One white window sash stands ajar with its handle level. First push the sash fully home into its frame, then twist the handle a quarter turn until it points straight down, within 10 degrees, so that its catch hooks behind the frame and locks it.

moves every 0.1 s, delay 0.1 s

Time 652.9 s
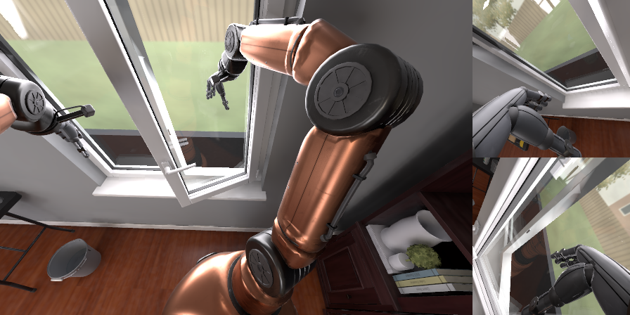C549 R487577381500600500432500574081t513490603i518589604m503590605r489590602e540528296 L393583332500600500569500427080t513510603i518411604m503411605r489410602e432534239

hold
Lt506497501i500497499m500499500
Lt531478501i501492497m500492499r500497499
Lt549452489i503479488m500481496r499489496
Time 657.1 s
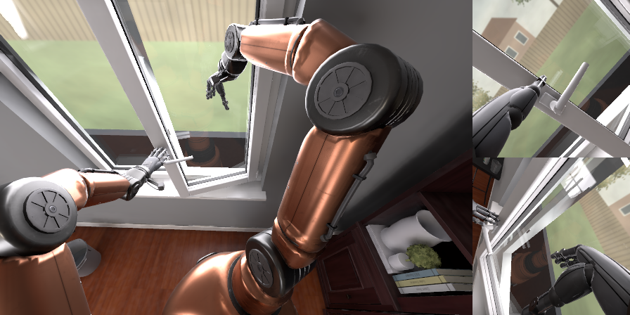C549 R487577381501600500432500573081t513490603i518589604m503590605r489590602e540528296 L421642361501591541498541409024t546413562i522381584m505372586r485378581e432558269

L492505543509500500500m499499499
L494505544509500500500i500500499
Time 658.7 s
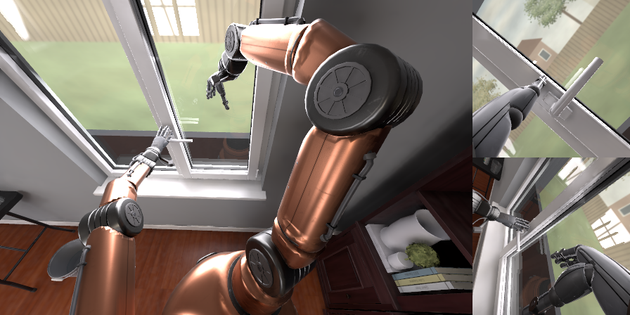C548 R487577382500600501432500574081t513490603i518589604m503590605r489590602e540528299 L415646401501575566498566425022t546413562i522382584m510376590r485378582e431600286

L515501499i500500499m488493492
L524501493i501497496
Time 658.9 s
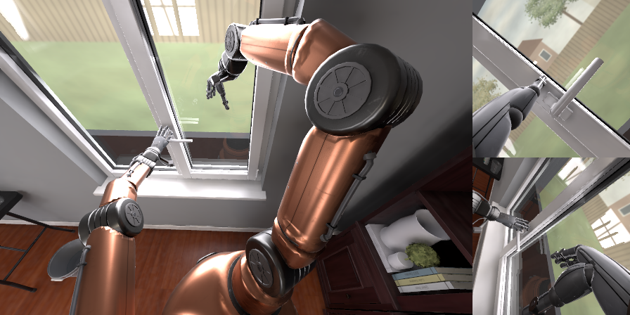C548 R487577382500600501432500574081t513490603i518589604m503590605r489590602e540528299 L415646400501575566498566425021t546413562i522382585m509376590r485378582e431599286

L534502489m493494492
R501499499 L540504486m496496495
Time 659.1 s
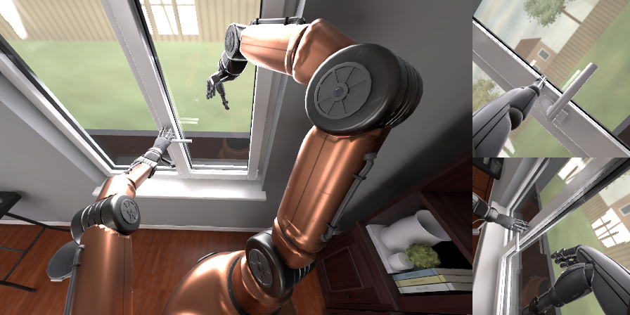C549 R487577381501600500432500574081t513490603i518589604m503590605r489590602e541528296 L419647397502576565498565424023t546413562i522383586m499371585r485378582e433592283

R501498496 L538510486m504501501
L533517492m506503504
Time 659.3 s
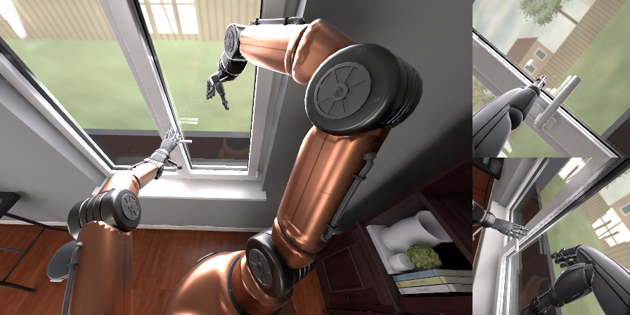C549 R487578381501600500432500573081t513490603i518589604m503590605r489590602e540528296 L428648394502578563498563422025t546413562i522382585m497368581r485378582e436586283

R499500499 L522522498m507503504
L510521501500500501500
